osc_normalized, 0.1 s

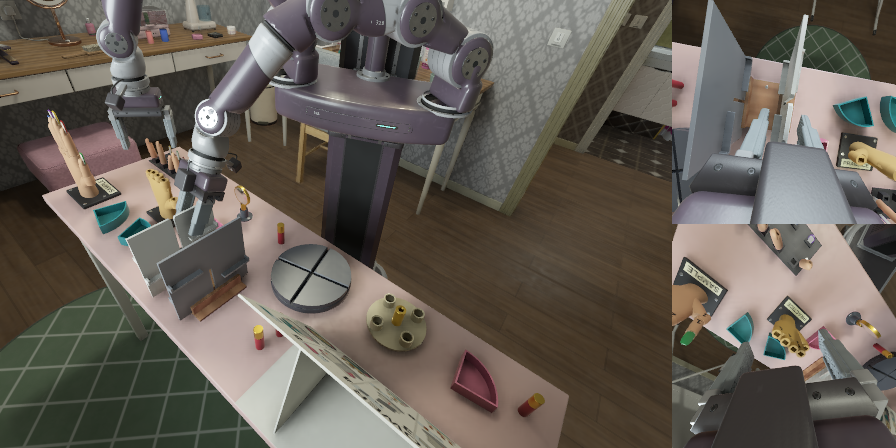R 260 -481 202, 0 0 -100, -46 89 0, 94. L 434 -281 143, 42 -20 -88, -43 -90 0, 42. Base. Camera 871 96 618, -74 -12 -66, -24 97 9

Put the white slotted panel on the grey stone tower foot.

[0.000, 0.000, 0.000, 0.000, 0.000, 0.000, -1.00, 0.001, 0.003, -0.007, 0.000, 0.000, 0.000, 0.10, 0.000, 0.000, 0.000]
